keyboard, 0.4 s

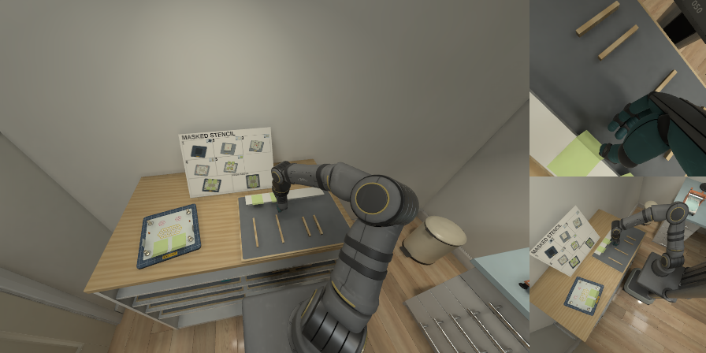R 65 600 494, -12 74 66, 13 67 -73, 17, tips 12 24 104, 18 54 105, 3 54 105. Base. Camera 660, 0 68 74, 100 0 0

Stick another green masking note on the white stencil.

> a3 f17 w15 x9 thumb 0 5 -2 index 0 -3 -1 middle 0 -2 -1
